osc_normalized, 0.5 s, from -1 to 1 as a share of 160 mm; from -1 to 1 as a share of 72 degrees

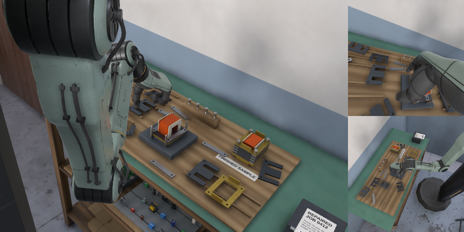R 546 225 124, 8 20 -98, 89 -45 -1, 50, tips 20 9 149, 20 104 150, 8 52 90, -13 48 80. Base. Camera -172 -339 744, 68 44 -59, 59 -80 9

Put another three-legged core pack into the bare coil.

[-0.441, 0.260, 0.215, 0.217, -0.160, -0.360, 0.12, 0.000, 0.000, 0.000, 0.000, 0.000, 0.000, 0.000, 0.000, 0.000, 0.000, 0.000, 0.000, 0.000, 0.000, 0.000]
